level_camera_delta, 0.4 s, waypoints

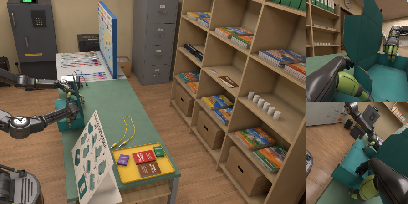R -459 997 1308, -4 99 11, -39 -11 91, 38, tips 17 19 125, 21 72 126, 4 73 126, -10 38 58, -18 27 75. L -500 1016 1564, 18 60 -78, -88 45 14, 96, tips 27 10 123, 21 -106 124, 4 -106 125, -12 -107 121, -28 -103 103. Base. Camera 1899, 4 52 85, 100 -7 0

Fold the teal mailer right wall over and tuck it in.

R501507500500500500499t500500500i500500500m500500500r500500500l501501494 L499507497500499497500t486505497i500500500m500501500r500499500l500499499 B500500500
